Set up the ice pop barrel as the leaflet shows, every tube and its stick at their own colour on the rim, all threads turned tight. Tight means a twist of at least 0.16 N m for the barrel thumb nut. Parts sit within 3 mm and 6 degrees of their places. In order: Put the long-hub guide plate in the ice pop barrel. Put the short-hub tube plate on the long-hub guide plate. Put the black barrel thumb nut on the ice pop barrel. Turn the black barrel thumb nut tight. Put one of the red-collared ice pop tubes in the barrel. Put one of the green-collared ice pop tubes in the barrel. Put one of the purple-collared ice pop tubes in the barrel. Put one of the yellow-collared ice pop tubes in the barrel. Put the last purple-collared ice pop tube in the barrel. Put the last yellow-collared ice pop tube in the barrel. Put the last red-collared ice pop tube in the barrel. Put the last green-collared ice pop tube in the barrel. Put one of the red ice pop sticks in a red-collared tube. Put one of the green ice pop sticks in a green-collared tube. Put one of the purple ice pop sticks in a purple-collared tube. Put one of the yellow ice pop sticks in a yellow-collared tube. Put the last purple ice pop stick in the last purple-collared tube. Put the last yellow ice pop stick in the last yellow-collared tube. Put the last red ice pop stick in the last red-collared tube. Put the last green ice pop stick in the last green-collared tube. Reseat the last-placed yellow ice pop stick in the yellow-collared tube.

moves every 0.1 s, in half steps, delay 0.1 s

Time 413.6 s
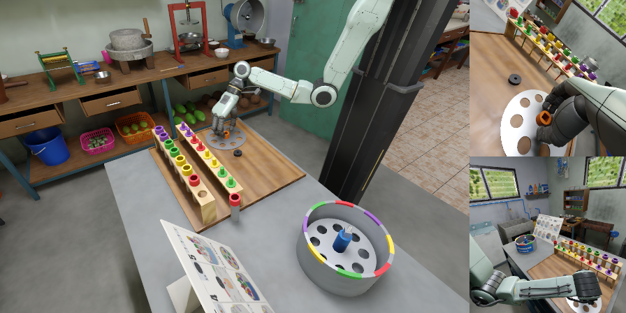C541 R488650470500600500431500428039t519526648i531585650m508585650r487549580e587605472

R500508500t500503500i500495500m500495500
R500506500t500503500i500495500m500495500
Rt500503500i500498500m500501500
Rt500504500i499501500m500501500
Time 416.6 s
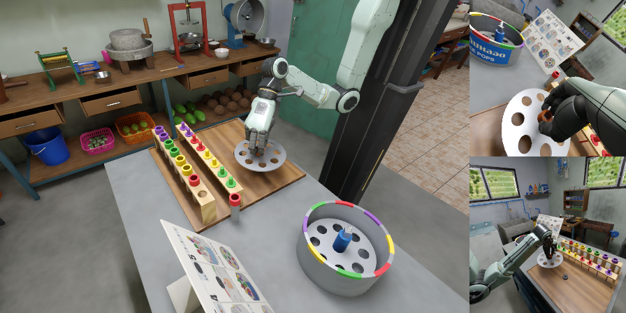C541 R523627411500600501456501410022t520537648i531578649m507579649r487551567e604607466

R553476410498486498500
R553476410498486498500
R553476408498486498500
R553476408498486498500
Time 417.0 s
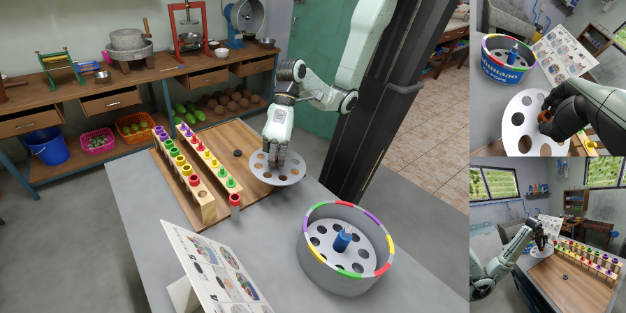C541 R534622391500600501466501406022t520537648i531578649m507579649r487551567e602607463

R553474410498486500500
R553474410498486500500
R553476408498486498500
R553476408498486498500
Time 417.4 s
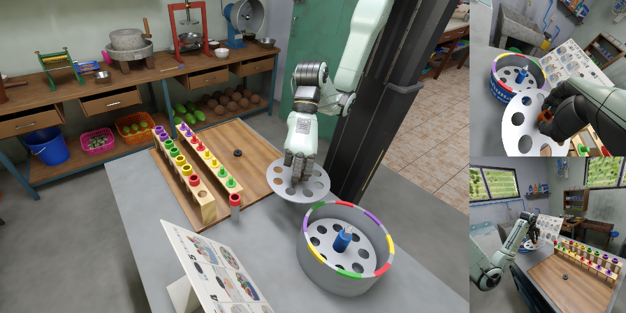C541 R546617370500600501476501403022t520537648i531578649m507579649r487551567e597606456

R551476410498488498500
R551476410496486500500
R553480408498486500500
R553484408498486498500
